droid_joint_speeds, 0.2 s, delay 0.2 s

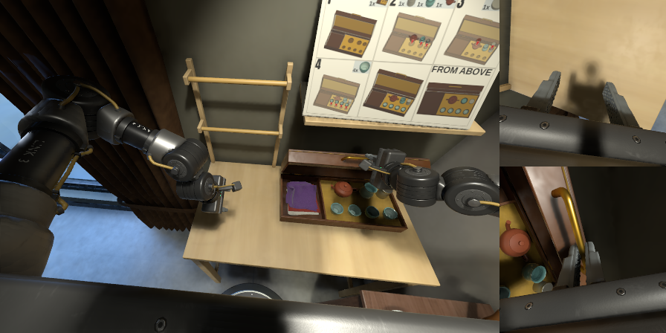R joints 81 68 -109 127 -9 -58 16, 563 -362 286, 85 -1 -52, 52 -1 85, 9. L joints 89 23 -119 126 -54 -39 91, 437 116 168, 33 -21 -92, -94 2 -34, 60. Torso joints 889. Base. Head 5 52. Camera 125 5 758, 62 5 -78, 8 -100 0

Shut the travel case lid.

[0.22, -0.10, -0.07, 0.12, -0.86, 0.06, 0.81, 0.94, 0.00, 0.01, 0.00, 0.00, 0.01, 0.00, -0.01, 0.45, 0.000, 0.000, 0.000, 0.00, 0.00, 0.00]
